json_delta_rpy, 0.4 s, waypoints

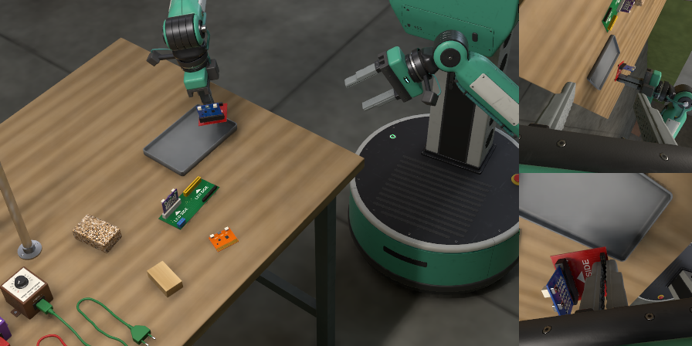R 622 -385 110, -8 14 -99, -86 -50 0, 4. L 542 -44 211, 44 -75 -50, 26 -42 87, 68. Camera 1812 534 1427, -58 -39 -72, -50 86 -6

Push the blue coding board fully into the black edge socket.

{"right": {"position": {"x": 17.9, "y": -60.0, "z": -46.9}, "rotation": {"roll": -7.7, "pitch": -4.5, "yaw": 0.2}, "grip": 0.00}, "left": {"position": {"x": 0.3, "y": 0.3, "z": -0.2}}}
